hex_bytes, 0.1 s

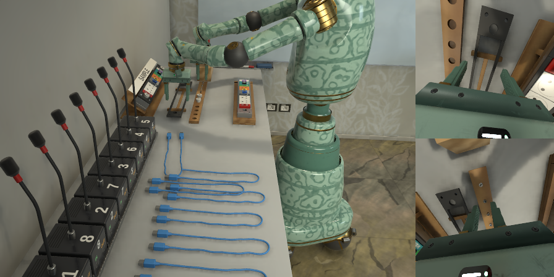R -19 613 1792, 0 100 0, 100 0 -7, 27. L -120 618 1538, 0 100 -1, -100 0 8, 76. Base. Camera 1474, 1 47 88, 100 -1 0

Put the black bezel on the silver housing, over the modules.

80380085C800800800C1C74F80780A8008008004FB800800800
